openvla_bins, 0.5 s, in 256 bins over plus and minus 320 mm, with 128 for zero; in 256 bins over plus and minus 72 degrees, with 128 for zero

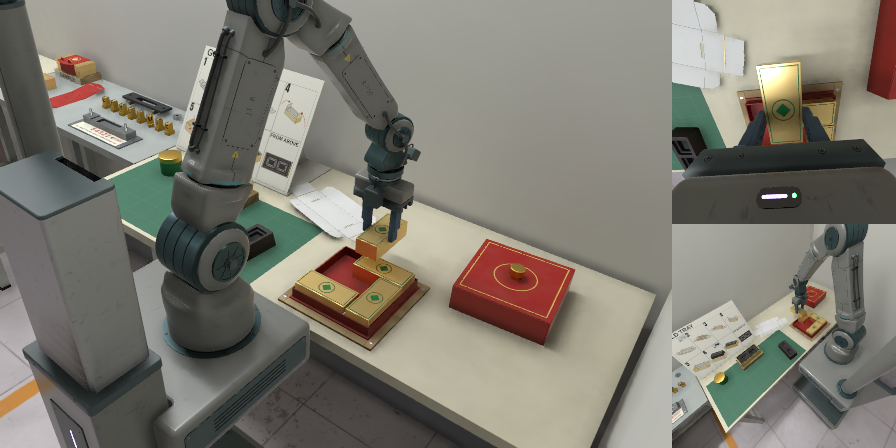R 89 12 1188, -4 83 56, 80 36 -48, 51. Base. Camera 777, 3 -83 -56

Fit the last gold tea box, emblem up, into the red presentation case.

99 135 120 128 128 127 108 128 128 128
